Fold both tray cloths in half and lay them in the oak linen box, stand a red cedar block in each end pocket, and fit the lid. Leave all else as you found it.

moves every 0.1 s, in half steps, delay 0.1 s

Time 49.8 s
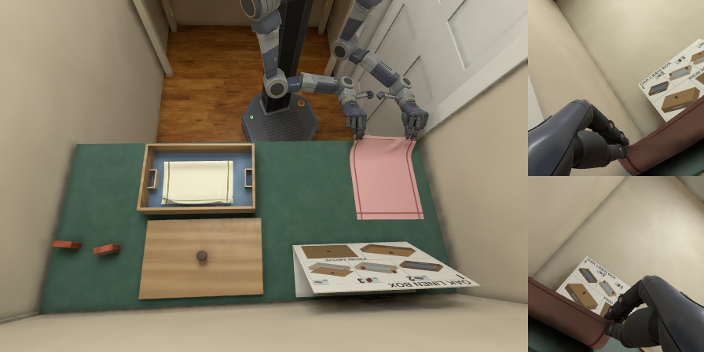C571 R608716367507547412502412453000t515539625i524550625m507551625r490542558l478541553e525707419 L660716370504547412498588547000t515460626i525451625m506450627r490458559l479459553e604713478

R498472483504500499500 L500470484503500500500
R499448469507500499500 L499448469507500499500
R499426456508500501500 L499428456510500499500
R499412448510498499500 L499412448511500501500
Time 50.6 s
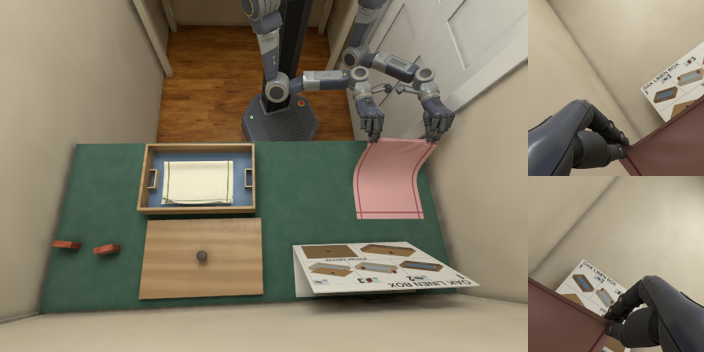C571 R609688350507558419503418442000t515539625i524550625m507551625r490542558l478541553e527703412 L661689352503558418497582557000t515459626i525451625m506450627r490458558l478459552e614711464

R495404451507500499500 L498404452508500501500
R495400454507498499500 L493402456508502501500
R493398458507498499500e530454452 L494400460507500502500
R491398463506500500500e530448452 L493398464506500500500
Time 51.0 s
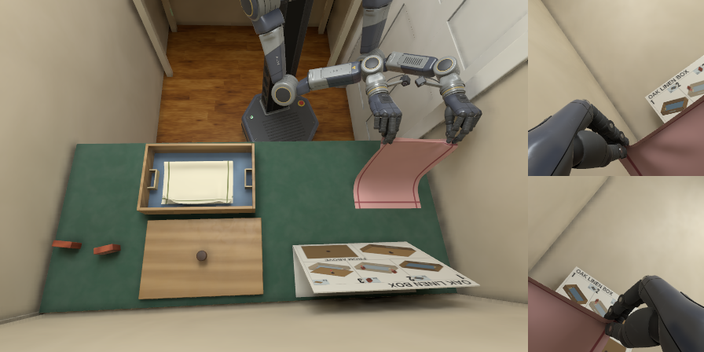C571 R608667339508563423503422437000t515539625i524550625m507551625r490542558l478541553e534696403 L661667341502563422497578563000t515459626i525451625m506450627r490458558l478459552e624704448

R488398465504500499500e531446457 L490398467504500499500
R489398470504500499500 L490398467503500500500
R489398470 L490396467504500502500
R488398468503498500500 L486396469
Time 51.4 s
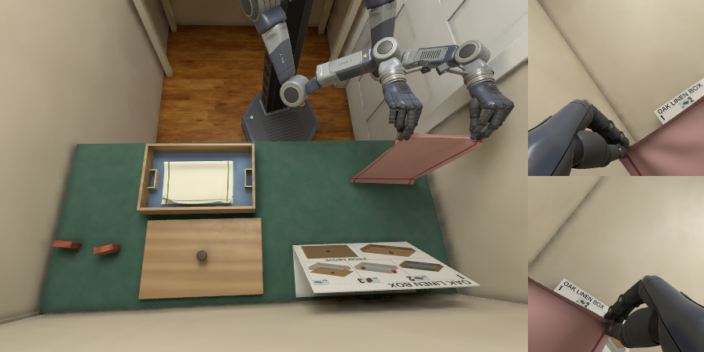C571 R607645331508566425503425434000t515539625i524550625m507551625r490542558l478541553e541684394 L660645333501566425497575566000t515459626i525451625m506450627r490458558l478459552e632691432

R480400465504496499500 L479400470503498500500
R464412459503492497500 L462412475504494499500
R439434455502484499500 L435434483503484500500
R416460449500478500500 L407460491502476499500
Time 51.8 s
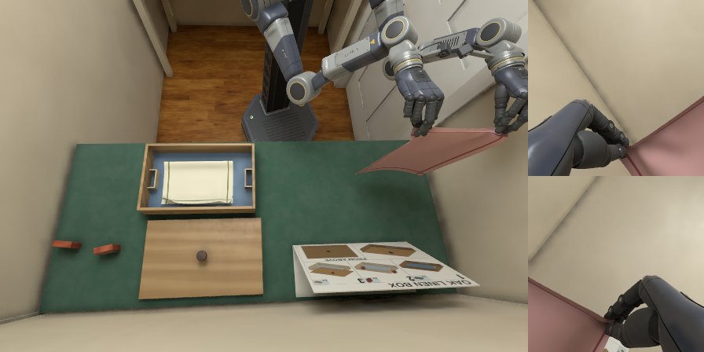C571 R602625322512568428506427432000t515539625i524550625m507551625r490542558l478541553e545670387 L654625327504568427494573568000t515459626i525451625m506450627r490458558l478459552e635675420

R401482448500474500500e424516471 L391480497500472497500
R398496451500470500500 L388492502500472500500
R404498454499470498500 L392500504500472500500
R416498459499474498500 L405500503500472500500
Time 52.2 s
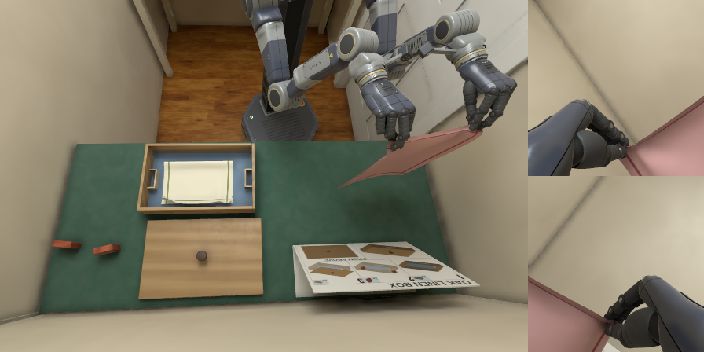C571 R581621310526569432521427434000t514539625i524550625m507551625r490542558l478541553e530672380 L631621326518569430480573566000t515459626i525451625m506450627r490458558l478459552e622674415

R437498470500480500500 L427498505500478500500
R459500483500486500500 L454498505500486500500
R483498493 L483500504
hold
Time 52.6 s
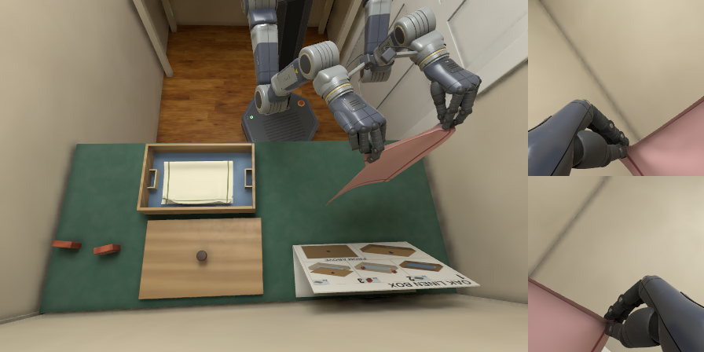C571 R569621304536568436529427438000t514539625i524550625m507551625r490542558l478541553e519674378 L616621326528569433471573562000t515459626i525451625m506450626r490458558l478459552e611673412

R504498505
hold
hold
hold
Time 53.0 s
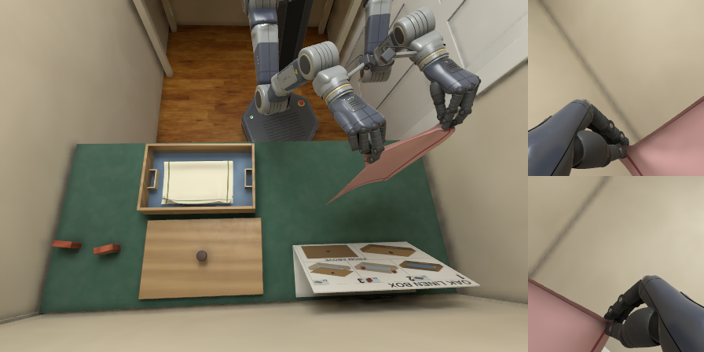C571 R569621304536568436529427438000t514539625i524550625m507551625r490542558l478541553e518674378 L617621326528569433471573562000t515459626i525451625m506450626r490458558l478459552e610673412

R501498504 L503498503
L504498505
hold
hold
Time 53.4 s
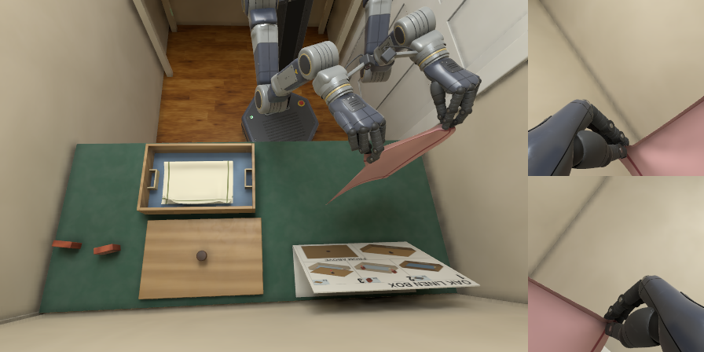C571 R569621304535568436529427438000t514539625i524550625m507551625r490542558l478541553e518674378 L617621326528569433471573562000t515459626i525451625m506450626r490458558l478459552e611673412

hold
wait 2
B500494495
B500484487
B500472478
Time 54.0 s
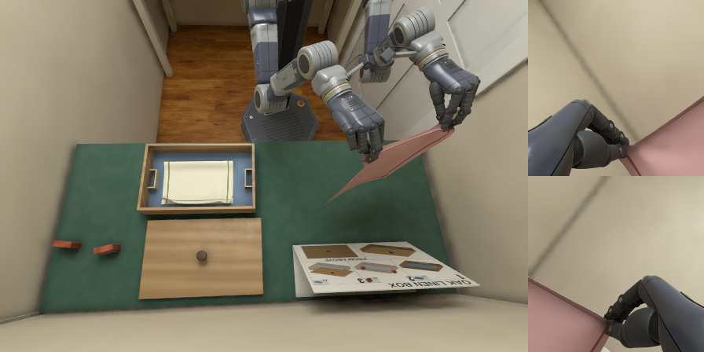C571 R567621304534568436528427438000t514539625i524550625m507551625r490542558l478541553e517674378 L615621325527569433472573563000t515459626i525451625m506450626r490458558l478459552e609673412

B500462470
B499454463
B499447457
B498443453
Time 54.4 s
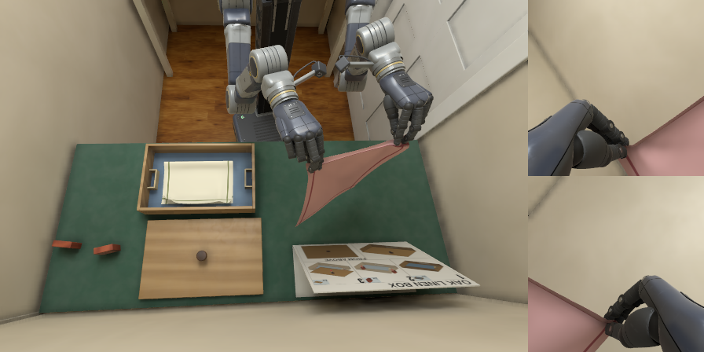C571 R531621297528568433522427435000t514539625i524550625m507551625r490542558l478541553e493674376 L581621313520569430478573565000t515459626i525451625m506450626r490458558l478459552e588673402

B498441452
B498440451
R501498504 B499441452
B499446456
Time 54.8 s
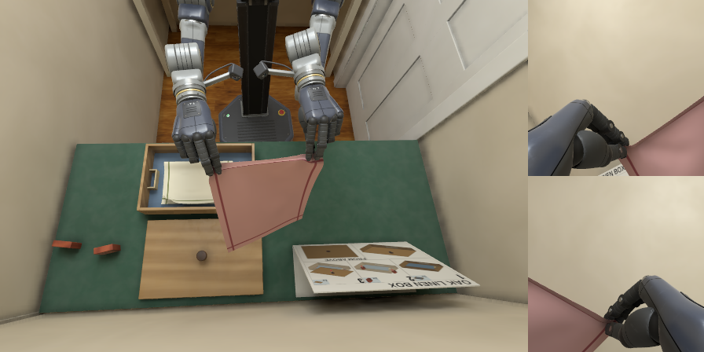C571 R478621294518568429512427433000t515539625i524550625m507551625r490542558l478541553e453674378 L530621303510569428488573568000t515459626i525451625m506450627r490458558l478459552e551673389

B499452461
B499459467
B499469474
B500479482
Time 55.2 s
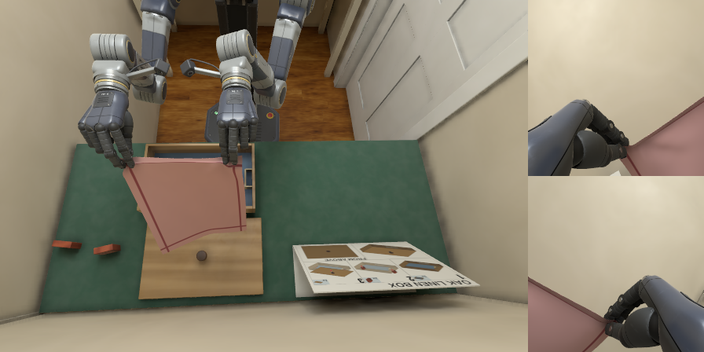C571 R437621298510568428504427432000t515539625i524550625m507551625r490542558l478541553e421674384 L490621301502569427496573569000t515459626i525451625m506450627r490458558l478459552e519673383

B500490491
hold
hold
hold
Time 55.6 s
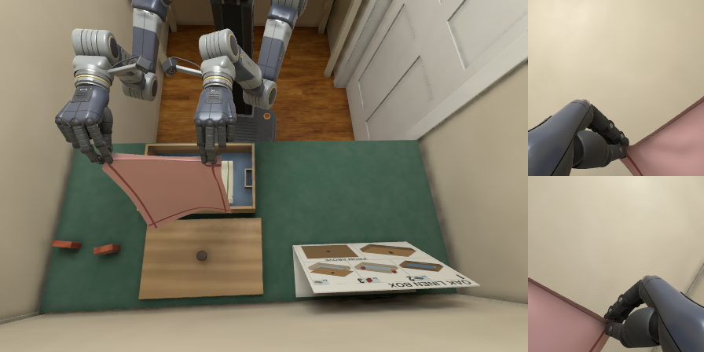C571 R431621299508568427502427432000t515539625i524550625m507551625r490542558l478541553e413674387 L484621300500569427498573569000t515459626i525451625m506450627r490458558l478459552e511673382

hold
L493498504499500498500
hold
hold
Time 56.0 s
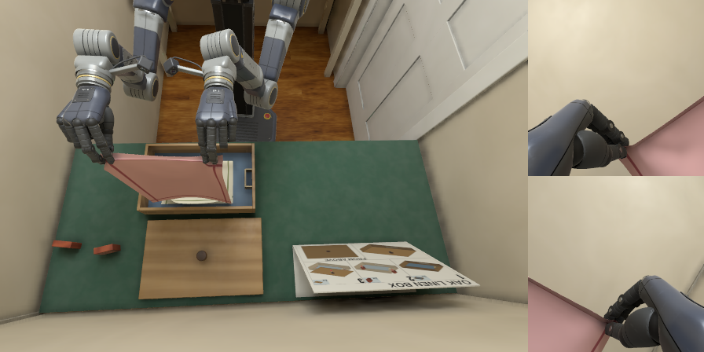C571 R430621299508568427502427432000t515539625i524550625m507551625r490542558l478541553e412674387 L483621301500568427498573568000t515459626i525451625m506450627r490458558l478459552e511673382

hold
hold
hold
R503522503 L501524504
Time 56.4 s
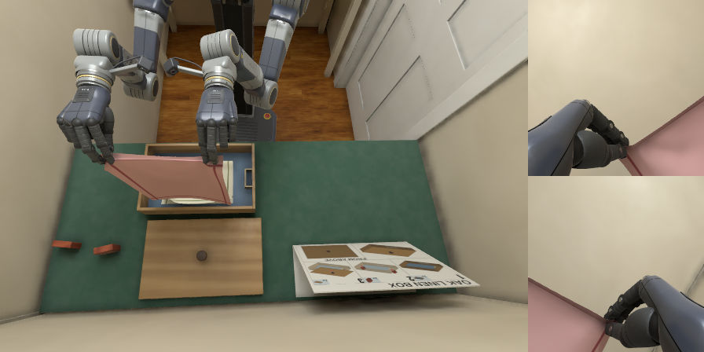C571 R430621299508568427502427432000t515539625i524550625m507551625r490542558l478541553e412674387 L483621301500568427498573568000t515459626i525451625m506450627r490458558l478459552e511673382

R504548507 L504548510
R504562526504498502500 L505562527504498502500
R504564547508498501500 L504566547510498502500
R501562568513500499500 L501562568513500499500
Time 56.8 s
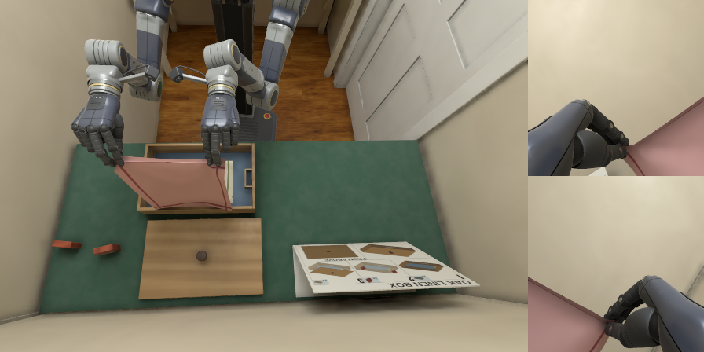C571 R431632302508570429503429430000t515539625i524550625m507551625r490542558l478541553e413682391 L484632304500570429497571570000t515459626i525451625m506450627r490458558l478459552e512681387

R497558579517502501500 L499556581516500500500
R499558581517500501500 L497558582516500500500
R499560578517500501500 L497562579517498498500
R498562576517500501500 L498562576517498498500
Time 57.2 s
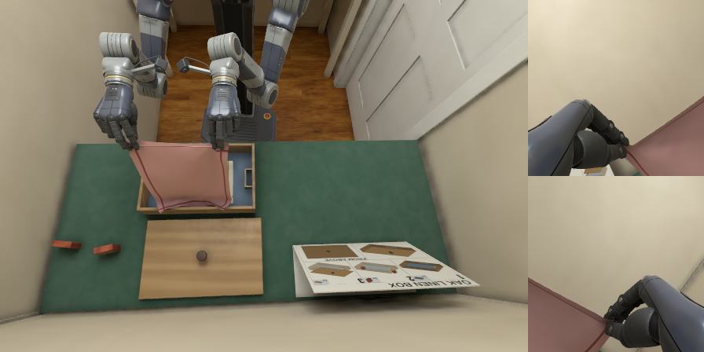C571 R430646320508577437503437423000t515539625i524550625m507551625r490542558l478541553e413692401 L483646322500577437497563577000t515459626i525451625m506450627r490458558l478459552e512691395

R498564576517500501500 L499562575516500500500
R500566577515500502500 L499564575516500500500
R499566575515500502500 L499566575516498500500
R498568571515500502500 L499570572516498500500
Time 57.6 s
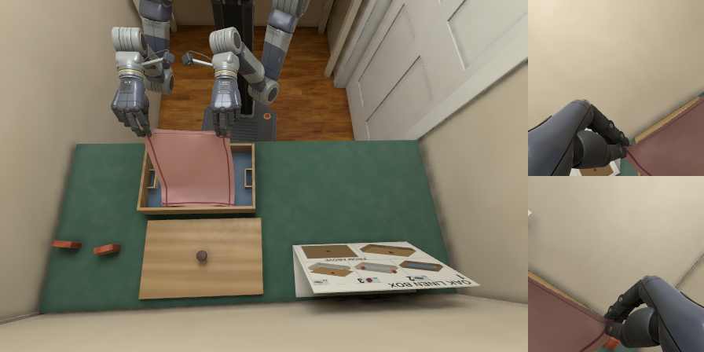C571 R430661337506584446503446416000t515539625i524550625m507551625r490542558l478541553e414702413 L482661339501584446496554584000t515459626i525451625m506450627r490458558l478459552e514699406

R498572568515500502500 L500572569516500500500
R498574565514500501500 L500574564514500498500
R500572558513500499500 L497572558513500499500
R501558547511500501500 L500558545510500499500
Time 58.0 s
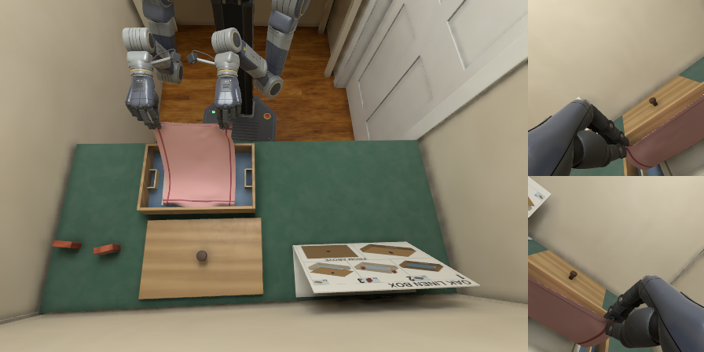C571 R429679353506590456503456410000t515540625i524550625m507551625r490542558l478541553e421711438 L482679355501590456496544590000t515459626i525451625m506450627r490458558l478459552e520708423

R499542533507500502500 L499542533507500499500
R500522516 L500522516
hold
L501500502
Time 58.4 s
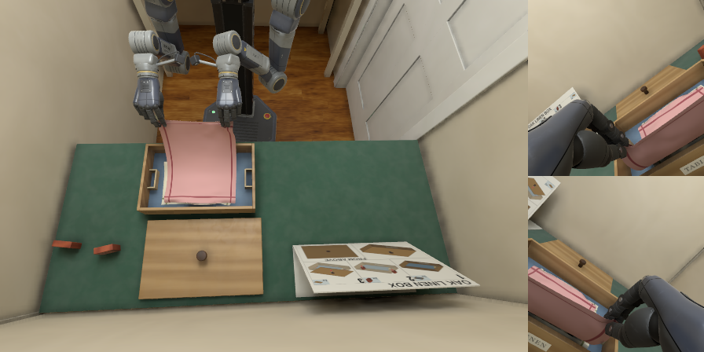C571 R429685358505591459504459409000t515540625i524550625m507551625r490542558l478541553e424712446 L481685360501591459496541591000t515459626i525451625m506450627r490458558l478459552e523710428

hold
hold
hold
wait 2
R500506482 L501506480
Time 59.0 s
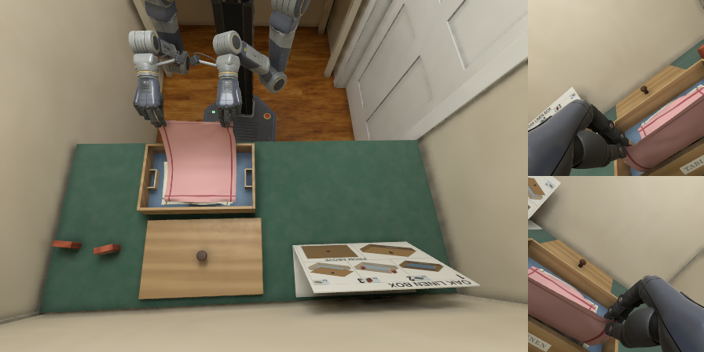C571 R429685357505591459504459409000t515540625i524550625m507551625r490542558l478541553e424712446 L481685360501591459496541591000t515459626i525451625m506450627r490458558l478459552e523710428

R501514459 L502514456
R504522438503500500500 L503520434501500502500
R504526425 L503526421
R504528419 L501528416
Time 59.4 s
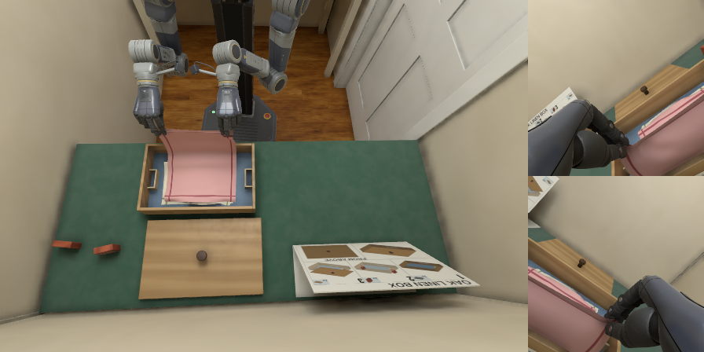C571 R429688349505592460504460408000t515540625i524550625m507551625r490542558l478541553e422712441 L482688351501592460496540591000t515459626i525451625m506450627r490458558l478459552e523710426

R504530419500502500500 L503530418502502499500
R504534422 L504534419
R504542425 L504542422
R502550429 L501550428498500501500
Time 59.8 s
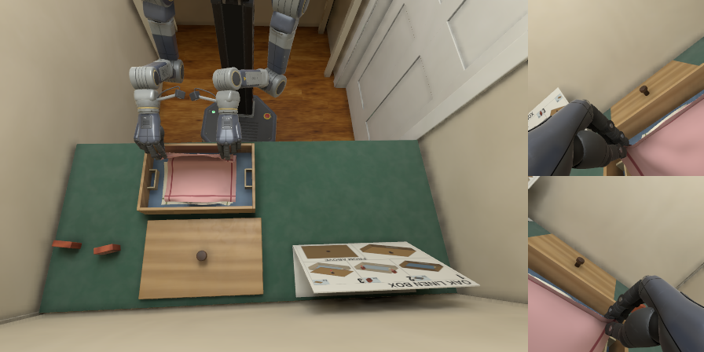C571 R430696331505592461503461408000t515540625i524550625m507551625r490542558l478541553e420710432 L482696332502592461497539592000t515459626i525451625m506450627r490458558l478459552e522708421

R500554433 L502554432
R502552445500500500500 L502552445
R504552456 L502550456
R502550463 L501550465501500502500
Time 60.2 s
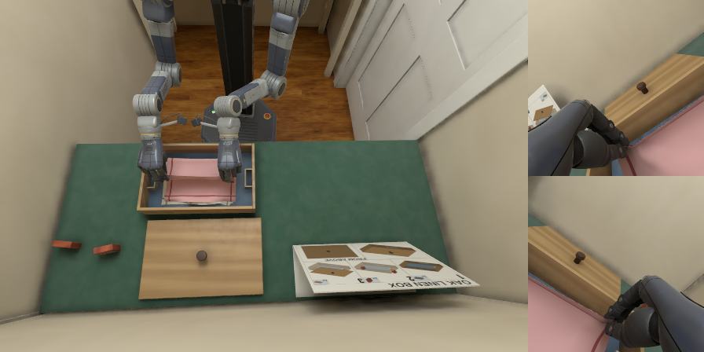C571 R430707316505592462503462408000t515540625i524550625m507551625r490542558l478541553e419708427 L483707317502592461497539592000t515459626i525451625m506450627r490458558l478459552e523707417

R501550470500500500500 L502550469
R502544475 L503544473
R501534480500500500500 L503536479500500500500
R501518489 L501520489
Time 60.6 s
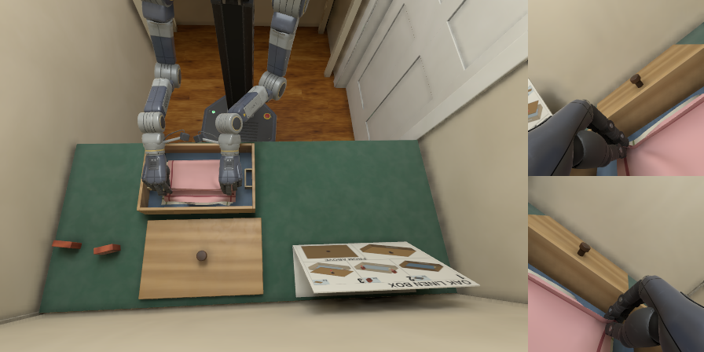C571 R430718308505593462503462407000t515540625i524550625m507551625r490542558l478541553e419707424 L483719309501593462497538593000t515459626i525451625m506450627r490458558l478459552e523706416

hold
hold
R501498504
hold
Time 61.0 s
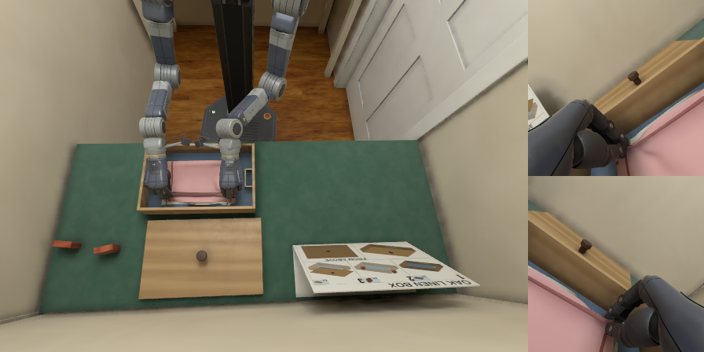C571 R431721306505593462503462407000t515540625i524550625m507551625r490542558l478541553e419707424 L483721307501593462497538593000t515459626i525451625m506450627r490458558l478459552e522706415

Rt501508497i499496499 Lt501489497i498505498m500506497
Rt501501498i500503500m500503499r500500502l500500502 Lt501497499i500498500m500498498r500500502l501500502
Rt500491499i500512501m500513500r501498504l501499504 Lt500510500i500489501m500487499r500500504l501501505
Rt500485500i501518500m500515500r500499507l501498506 Lt501511498i501482500m499483499r500501503l501502506
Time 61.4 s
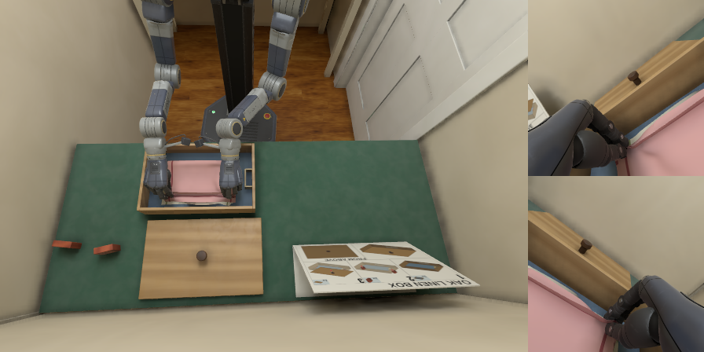C571 R431721306505593462503462407000t515539625i524550626m507551625r490542559l478541553e419707424 L483721307501593462497538593000t515459626i524451625m507449627r490458559l478459553e522706415

Ri500517499m500514501r500499505 Lt501516498i499483500m499484499r500500502l500501502
Ri500510499m500508500r500500502 Lt500511499i499487500m500492500r500500502l500500502
Rr500500501l500500501 Li499495500m500497500r500500502l500500502
Rr500500501 Ll500500502
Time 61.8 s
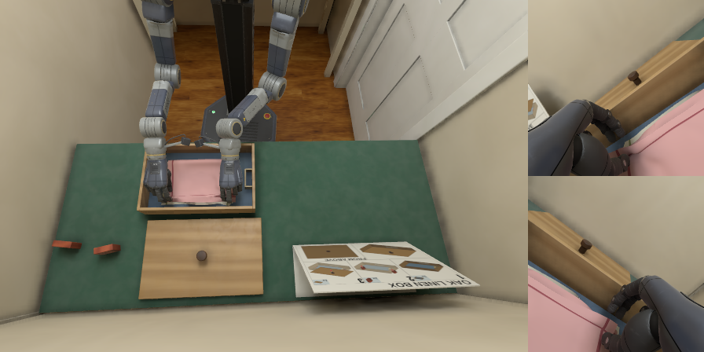C571 R431721306505593462503462407028t515525625i524568626m507568625r490540565l479539559e419707424 L483721307501593462497538593027t515473624i524432626m506431625r490459562l479461557e522706415

Lr500500502
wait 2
Lr500501501
R500498500 L500498500
R501498492497500500500 L502496493497500500500
R501492486 L502492487494500500500
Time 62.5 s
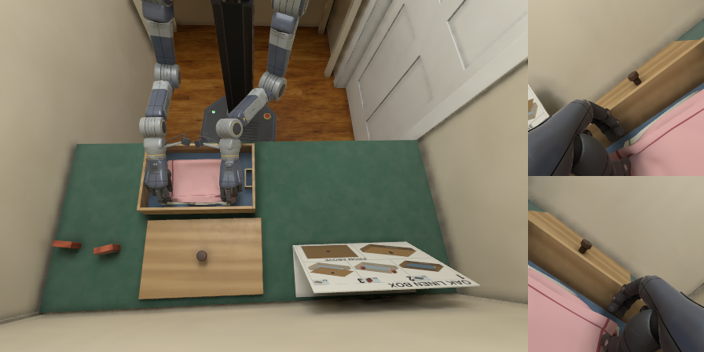C571 R431721306505593462503462407030t515524625i524569626m507569625r490540566l479539560e419707424 L483721307501593462497538593030t515476624i524431626m506431625r490460566l479461559e522706415

R501482489497500500500e490492485 L502484487497500500500
R500468494500500500500 L500470494503500500500
R500450500506500500500 L500450500506500500500
R501434504511500501500 L501434504508500501500
